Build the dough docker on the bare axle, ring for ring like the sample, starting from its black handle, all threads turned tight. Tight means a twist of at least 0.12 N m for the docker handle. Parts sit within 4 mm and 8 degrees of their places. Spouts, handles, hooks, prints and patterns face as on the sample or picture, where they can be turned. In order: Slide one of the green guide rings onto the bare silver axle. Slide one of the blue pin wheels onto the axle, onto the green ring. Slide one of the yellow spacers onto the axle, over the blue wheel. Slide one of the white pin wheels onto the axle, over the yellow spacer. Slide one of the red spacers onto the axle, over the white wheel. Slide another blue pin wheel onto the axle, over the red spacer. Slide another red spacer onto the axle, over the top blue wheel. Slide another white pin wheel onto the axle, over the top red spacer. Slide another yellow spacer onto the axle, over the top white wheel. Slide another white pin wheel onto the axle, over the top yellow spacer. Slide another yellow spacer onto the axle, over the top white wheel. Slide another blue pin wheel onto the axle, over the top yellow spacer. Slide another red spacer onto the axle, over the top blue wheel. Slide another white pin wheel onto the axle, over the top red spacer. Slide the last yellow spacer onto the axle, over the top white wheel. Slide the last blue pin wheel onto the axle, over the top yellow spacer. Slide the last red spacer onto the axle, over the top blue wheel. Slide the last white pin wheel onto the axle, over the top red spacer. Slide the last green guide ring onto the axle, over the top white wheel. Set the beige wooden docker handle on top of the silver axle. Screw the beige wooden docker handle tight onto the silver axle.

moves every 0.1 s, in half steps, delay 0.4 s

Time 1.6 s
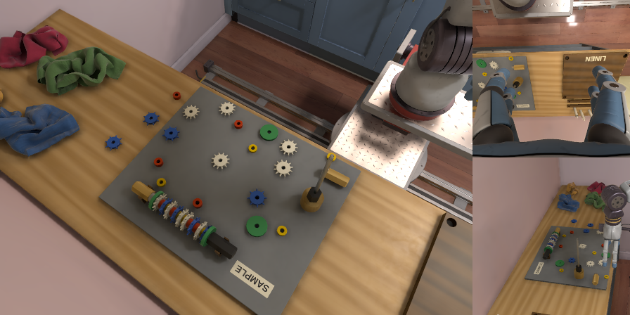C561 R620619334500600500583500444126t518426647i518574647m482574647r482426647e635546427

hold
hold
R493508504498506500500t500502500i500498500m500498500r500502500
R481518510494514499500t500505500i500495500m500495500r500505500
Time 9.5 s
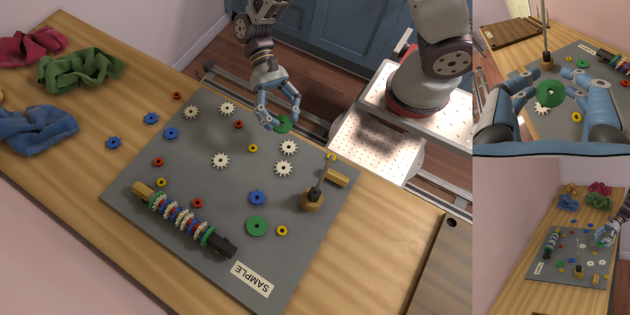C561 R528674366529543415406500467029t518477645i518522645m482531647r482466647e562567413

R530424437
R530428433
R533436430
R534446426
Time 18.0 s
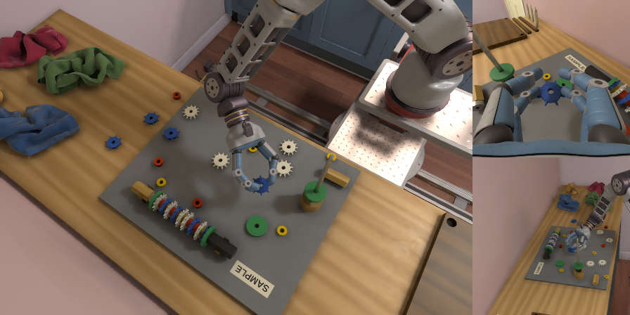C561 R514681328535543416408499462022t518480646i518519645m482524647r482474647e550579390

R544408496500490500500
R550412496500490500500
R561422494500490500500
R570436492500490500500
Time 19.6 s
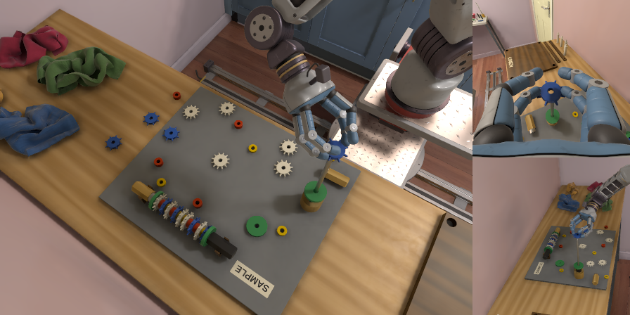C561 R547636325549543424416500445022t518480646i518519645m482524647r482474647e589552393

hold
R498510500
R499520498
R499528498
R500532498
R500540500
R500546500
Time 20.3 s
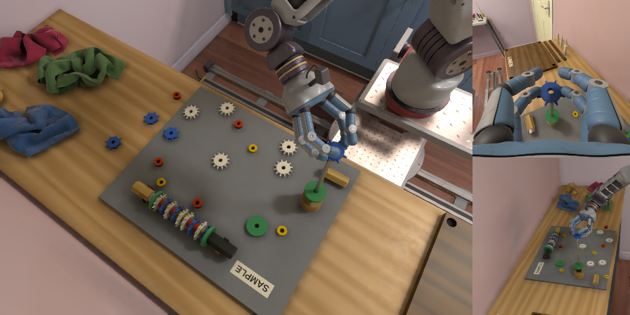C561 R547638325549543424416500445022t518480646i518519645m482524647r482474647e588552393

R500562500
R500580500
R498592500
R500598500500500500500
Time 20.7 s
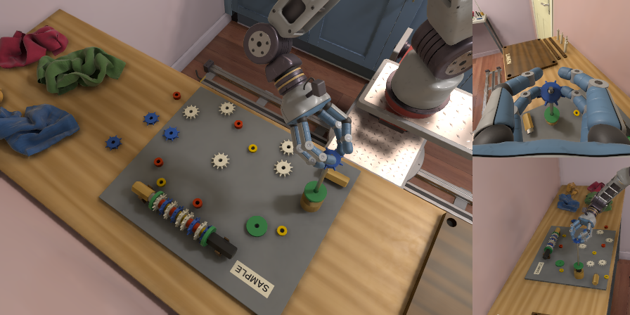C561 R547645325549543424416500445022t518480646i518519645m482524647r482474647e584554391

R500596500
R500588500
R500570500
R500552500
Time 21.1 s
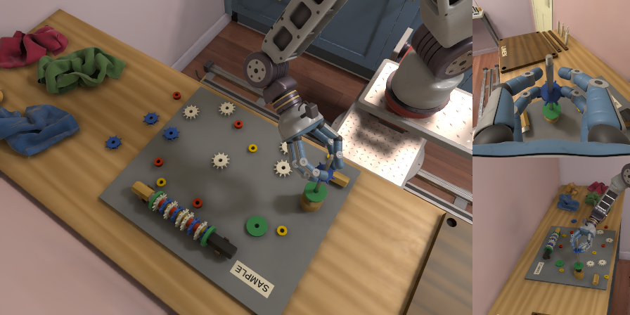C561 R547663325550542424416500445022t518480646i518519645m482524646r482474647e573560388

R500534500t500496500i500504501m500499499r500502499
R500522500t500489501i500512502m500506500r500495500
R500510500t500484501i500517502m500512500r500490500
Ri500515501m500512500r500490500
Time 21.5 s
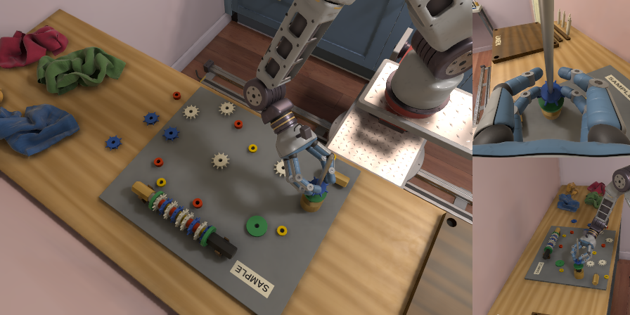C561 R547682325550542424417500445022t518480646i518519645m482524646r482474647e559571384

Ri500509500m500508500
Rr500497500
hold
hold
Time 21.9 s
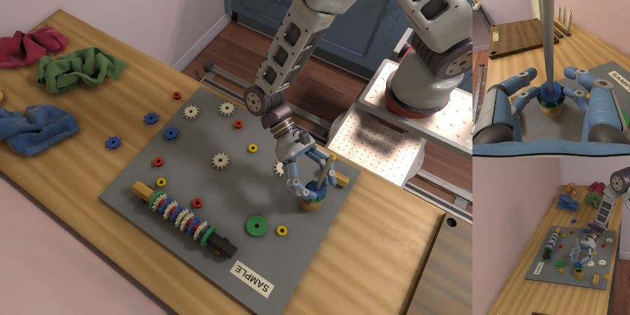C561 R547685325550542424417500445046t518468647i518531647m482531646r482468647e557573384

R494498509
R485496521
R472496540
R459496558500502500500t500502500i500498500m500498500r500502500
R446508571500508500500t500505500i500495500m500495500r500505500
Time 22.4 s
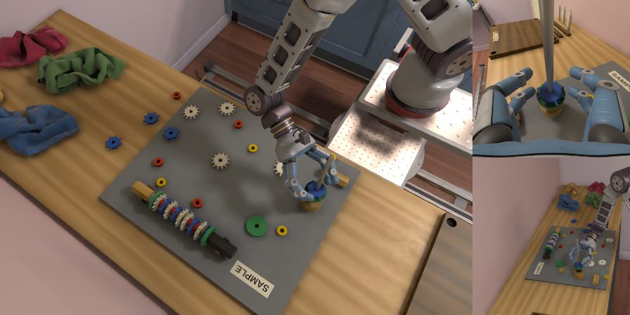C561 R547685325550543424417500445056t518464647i518537647m482536646r482463647e557573384

R436520577500512500500t500509500i500491500m500492500r500509500
R430530578500514500500t500507500i500489500m500490500r500511500
R430534576500516500500t500504499i500494499m500494499r500506499
R431536574500516500500t500501500i500499500m500499500r500501500
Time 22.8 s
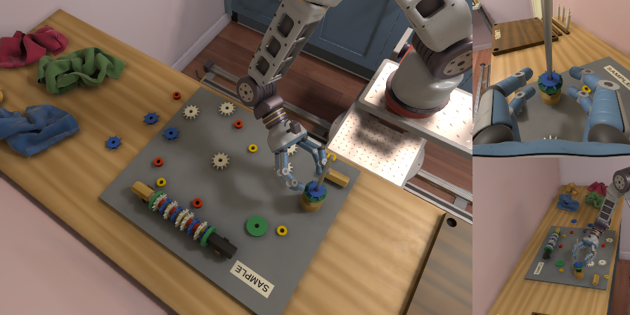C561 R541684333549543424416500446056t518464647i518536647m482536646r482464647e555574390

R431534572500516500500t500503500i500499500m500499500r500502500
R439532566500514500500t500502500i500497500m500497500r500504500
R450526556500512500500t500507498i500488497m500489497r500512497
R464518539502508500500t500501500i500498500m500498500r500501500
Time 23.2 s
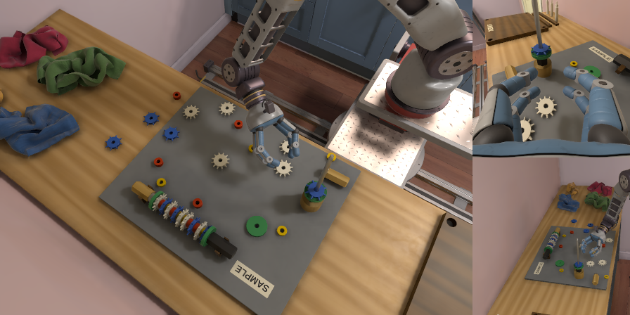C561 R526690350541542419411500455038t518472647i518527647m482527646r482473647e548581402

R478512523502506500500t500504499i500496499m500496499r500504499
R489506510t500498501i500505502m500504502r500495502
hold
hold
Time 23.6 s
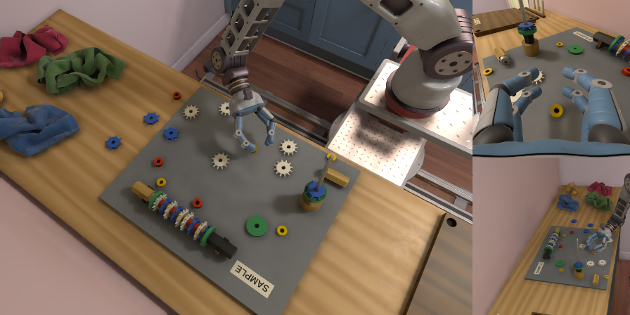C561 R513696364533542415407500464032t518475646i518524646m482524646r482477646e541589412

Rr500498500
hold
hold
hold
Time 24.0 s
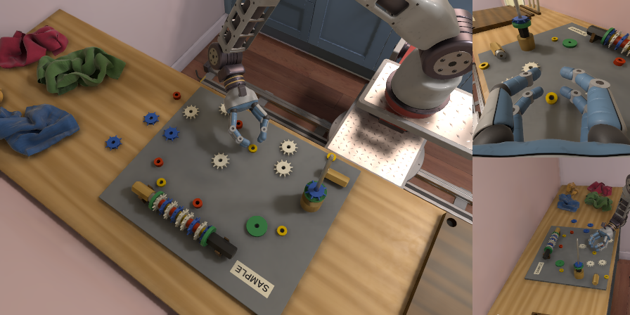C561 R509698367530542415406500467031t518476646i518523646m482523646r482477647e540591414

R500508500
R500516500502500500500
R499526498504500501500
R500532498503500503500
R500528500
R500518500502500500500
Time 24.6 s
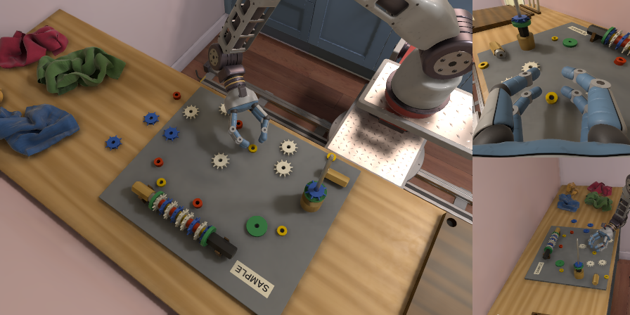C561 R510700367530543415406500467033t518475646i518525647m482524647r482475647e540592414

hold
R500502500
hold
hold
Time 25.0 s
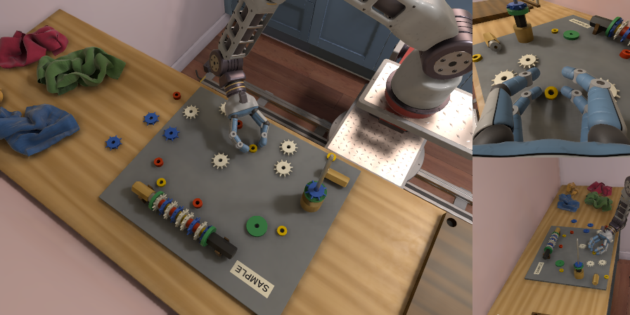C561 R510705367530545416406500467033t518475646i518525647m482524647r482475647e538594414

R500502502496500499500t500503500i500496500m500496500r500503500
R500502502494500499500t500506500i500492500m500493500r500507500
Rt500510500i500489500m500490500r500510500
Rt500511501i500489500m500489500r500513500
Rt500504500i500494499m500495499r500513499
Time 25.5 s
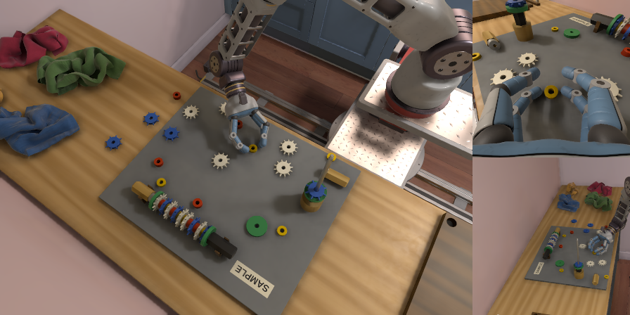C561 R510706367530545416406500466033t518475646i518525647m482524647r482475647e538595414

Rt500504500i500495500m500499500r500503499
Rt500502499i500496498m500495498r500508497
hold
hold
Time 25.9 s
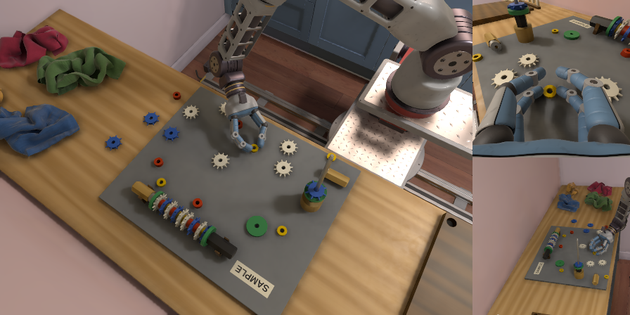C561 R510706367530543415406500466011t518486647i518514647m482516647r482479648e537596415

hold
R499498498
R499494498
R500486500
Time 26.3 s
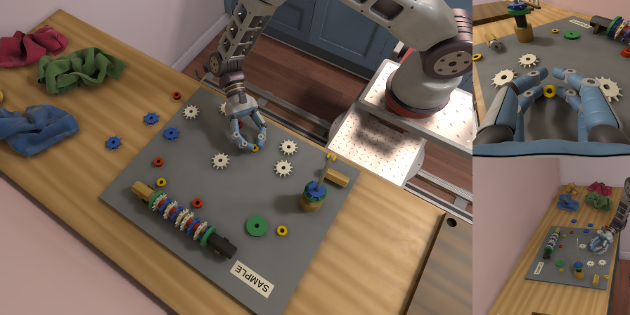C561 R510706367531543415406500466004t518488646i518509645m482515647r482478648e537596415

R502476500
R505456495
R511436488
R523422475
R534414461
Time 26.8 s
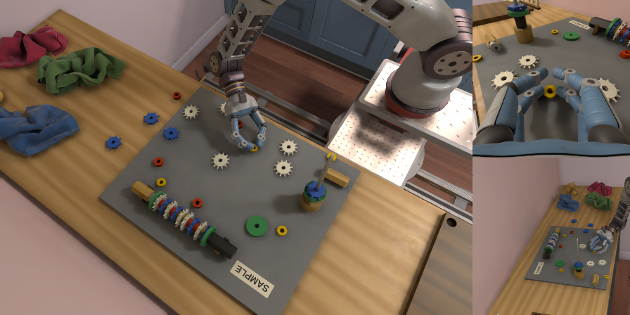C561 R509704367530543415406500466004t518488646i518509645m482515647r482480648e538595415

R542410455
R542410455498500500500
R542412453
R542412453
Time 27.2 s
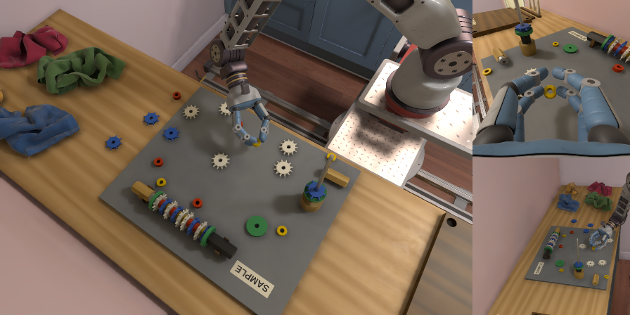C561 R512691364530543415406500467004t518488646i518509645m482516647r482480648e545585412

R542412453
R545414451
R545416449
R547418450
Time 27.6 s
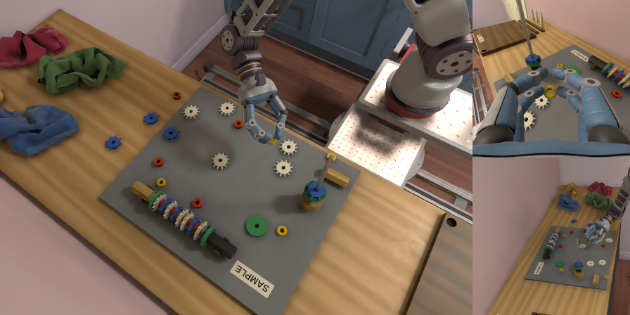C561 R521672354530543415406500467004t518488646i518509645m482516647r482480648e559569406

R548420446
R551426442
R550444444
R545462449
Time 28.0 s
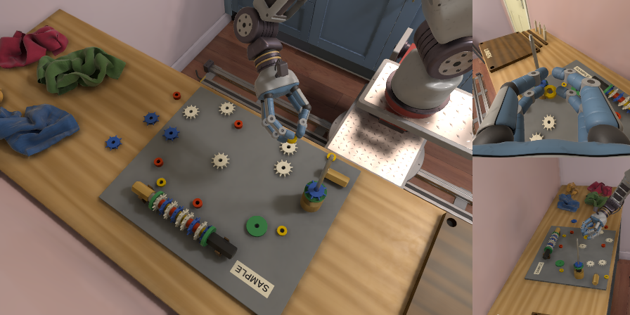C561 R531653343530543415406499467004t518488646i518509645m482516647r482480648e577557401

R532484462
R522498477
hold
R503500497
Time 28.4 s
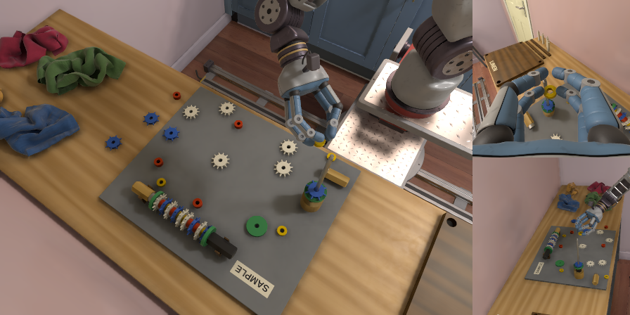C561 R542637331530543415406500467004t518488646i518509645m482516647r482480648e594549398

hold
hold
hold
hold
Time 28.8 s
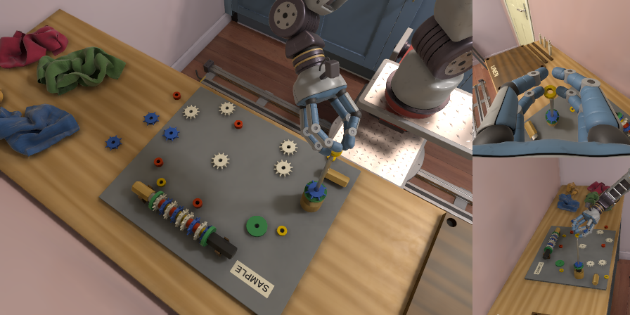C561 R547635325530542415406500467004t518488646i518509645m482516647r482480648e599548396

hold
R498510500
R496520499
R496528499
R498532501
R498536500
R500542500
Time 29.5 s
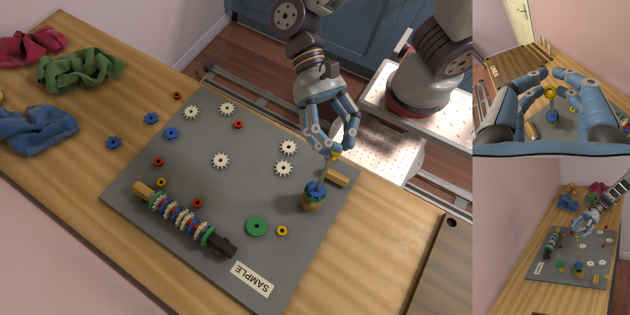C561 R547636325530542414406499467004t518488646i518509645m482516647r482480648e598548396

R500558500
R500576500
R500588500
R500594500
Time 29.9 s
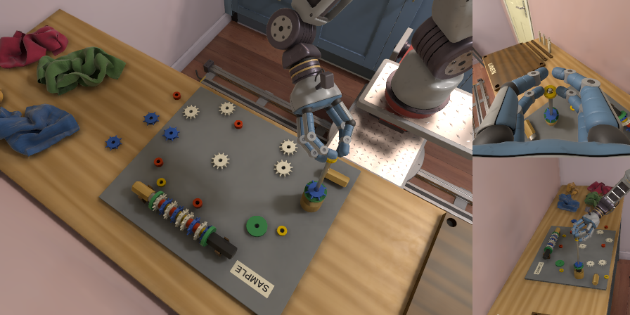C561 R546643325530542414406500467004t518488646i518509645m482516647r482480648e593550395

R500594500
R500588498
R500570498
R498552500
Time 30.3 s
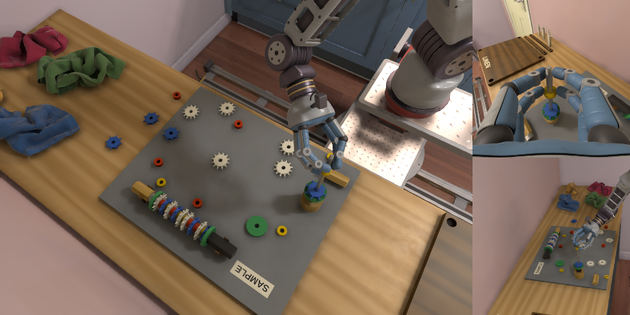C561 R546659325530542414406500467004t518489646i518509645m482516647r482480648e581555392

R500534502t500497500i500504501m500498499r500504498
R500522500t500491501i500511502m500505500r500499499
Rt500488501i500515502m500508500r500496499
R498502500t500490501m500508500
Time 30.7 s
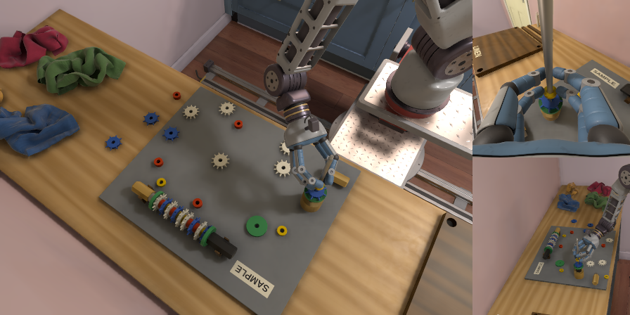C561 R547677325530542415406500467004t518489646i518509645m482515647r482480648e567565388

Rt500494500r500496500
R500500500r500498500
hold
hold
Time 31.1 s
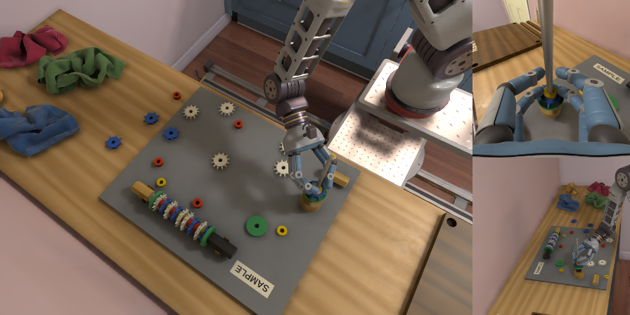C561 R547683325530542415406500466020t518481647i518517647m482519647r482478647e562568387

R495498511
R492496525
R484496548
R477500569500502500500t500499500i500501500m500501500r500499500
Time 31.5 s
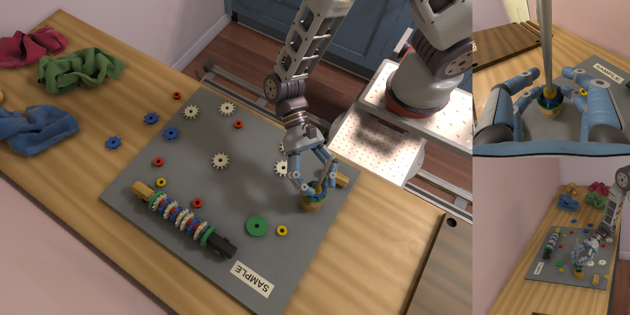C561 R547683325530543415406500467033t518475647i518524647m482525647r482475647e562568387

R475516587500506500500t500496500i500505500m500504500r500496500
R477536593500510500500t500492500i500508500m500508500r500492500
R479548596500512500500
R479552594500512500500
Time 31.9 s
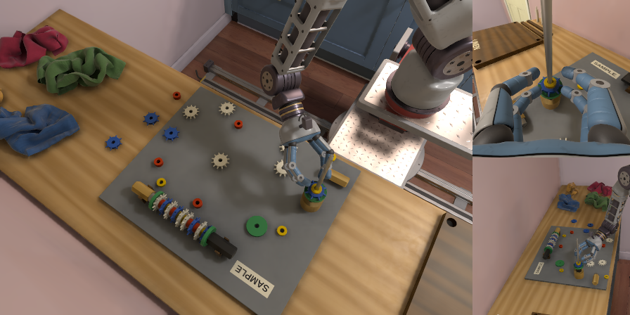C561 R544682333530542415406500467033t518475647i518524647m482525647r482475647e562568391

R482548584500512500500
R485542570502510499500
R490530549502508499500
R493518529
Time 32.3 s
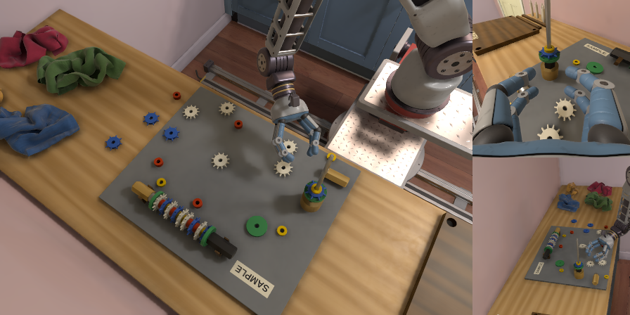C561 R539690353523542412403499474047t518468647i518531647m482532647r482468647e556572405

R497508514
hold
hold
hold
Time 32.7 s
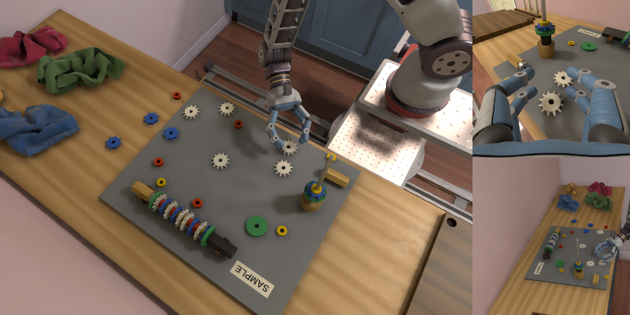C561 R536698366517542411402500481049t518467647i518532647m482533647r482467647e550579417

hold
R500508500502502500500
R500516500
R502526499504500501500
R502532499504500501500
R500526500
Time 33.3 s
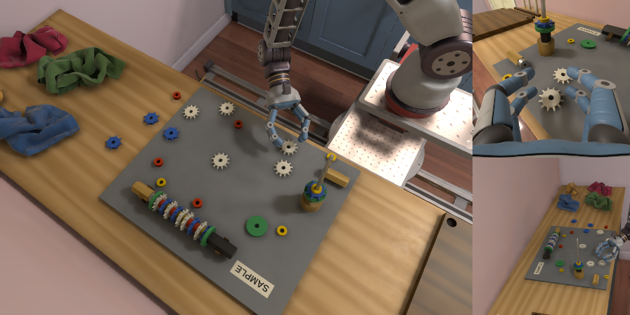C561 R535698367517542411402500481049t518467647i518532647m482533647r482467647e549580418

R498518500
R500508500
hold
Ri500500499
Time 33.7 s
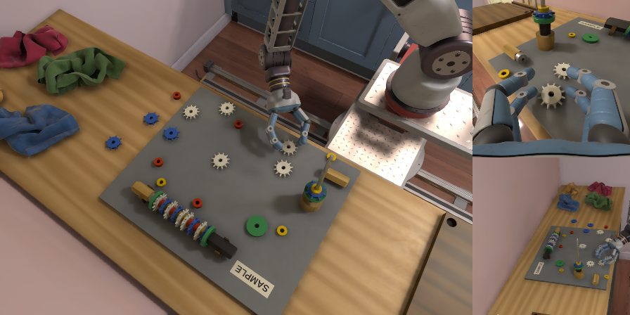C561 R536703367516544412402500482049t518467647i518532647m482533647r482467647e547583418

hold
Rt500502500i500497500m500498500r500502500
R500502500498500500500t500506500i500494500m500494500r500505500
R500502502496500501500t500509500i500491500m500491500r500509500
R500502502496500501500t500511500i500493500m500487500r500512500
Rt500506500i500495500m500494500r500512500
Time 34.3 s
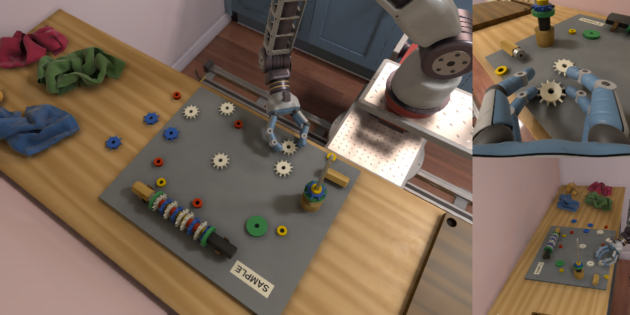C561 R536705367516544412402500482048t518467647i518532647m482533647r482468647e546585419

Rt500505500i500495500m500500499r500501499
Rt500502499i500495499m500493498r500507498
R499502498t500504498i500493498m500488497r500511497
Rm500488497r500512497
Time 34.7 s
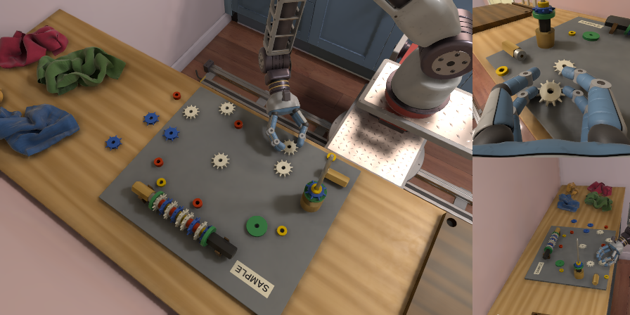C561 R536705367516542411402500482030t518477647i518524647m482527648r482469648e545586420

R500498500t500504499i500494498m500488497r500514497
R500494500
R500488498
R500478498
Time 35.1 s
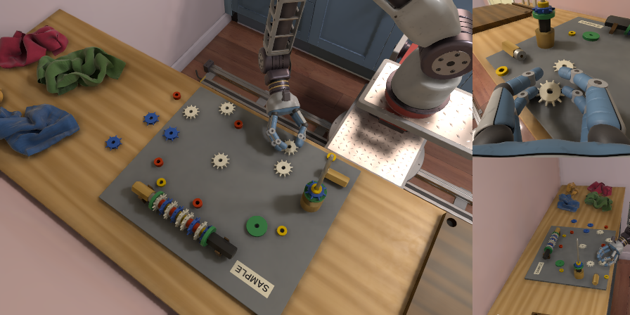C561 R536705367516542411402500482020t518481646i518518646m482526647r482469647e545586420

R501458496
R502438492
R507422481
R509410471
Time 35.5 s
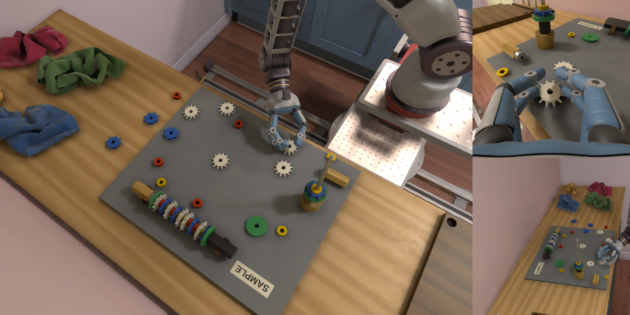C561 R536704367516542411402500482013t518484645i518514644m482525647r482471647e546585419

R510404465
R511404462
R512404460
R510404459
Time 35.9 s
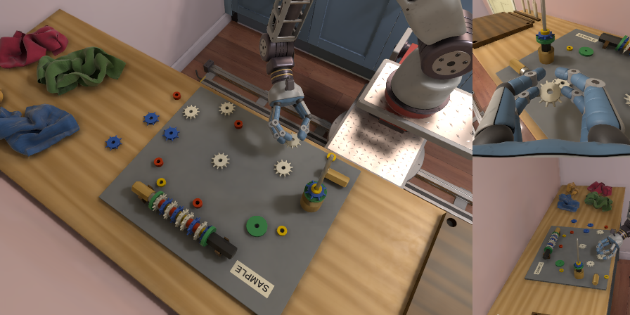C561 R537686363516543411402499482012t518485645i518514644m482525647r482471647e558570414

R512406460
R513408456498498500500
R514410450
R515414446
